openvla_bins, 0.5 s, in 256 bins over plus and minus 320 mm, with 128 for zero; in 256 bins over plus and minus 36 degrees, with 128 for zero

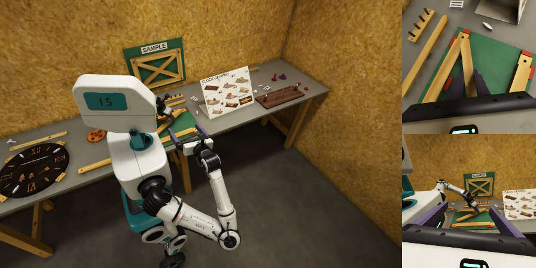R -80 -24 953, -46 -52 72, 89 -18 43, 128. L -217 -119 1496, 27 33 91, 85 37 -38, 29. Base. Camera 1063, -3 -68 -73

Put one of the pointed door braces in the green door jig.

128 128 128 128 128 128 255 128 130 130 129 128 128 0 128 128 128
